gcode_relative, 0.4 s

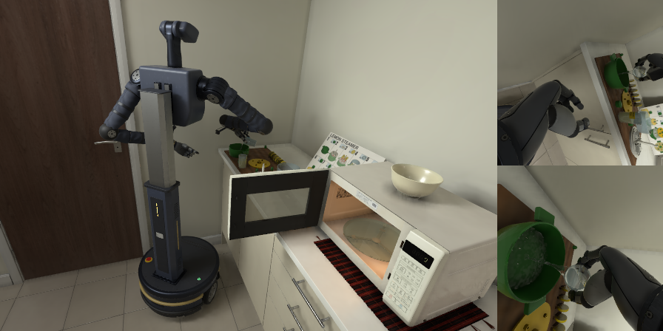R 465 -252 124, 12 -70 -71, 98 17 0, 43, tips 15 16 125, 24 74 126, 6 74 126, -10 43 56, -22 42 51. L 240 8 61, -1 -98 -18, -84 -9 53, 10, tips 15 -30 124, 15 -64 125, 6 -44 74, -10 -40 66, -22 -39 59. Base. Camera -1109 -837 701, 86 30 -41, 36 -93 6

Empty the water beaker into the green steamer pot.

T1 G91 G1 X-1.4 Y8.1 Z0.4 A-10.8 B-2.1 C0.1 S27.6
T1 M100 (index) -1.0 -1.1 0.0
